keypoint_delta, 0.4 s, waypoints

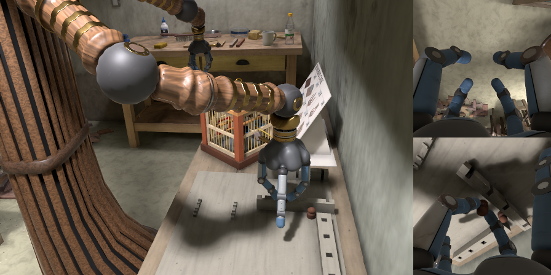R 175 599 829, 0 100 0, 97 0 -23, 17, tips 0 -18 178, 123 0 175, -1 19 178, -123 0 174. L -70 566 2073, -1 100 0, 62 1 -79, 60, tips 0 40 179, 40 0 179, 0 -40 178, -40 0 178. Camera 673, -3 44 90, 100 7 0

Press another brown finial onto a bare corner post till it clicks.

R506432564512500495485500507t500509494i506500496m501487493r502500501 L500500500497501504503501497t500500500i500500500m500500500r500500500
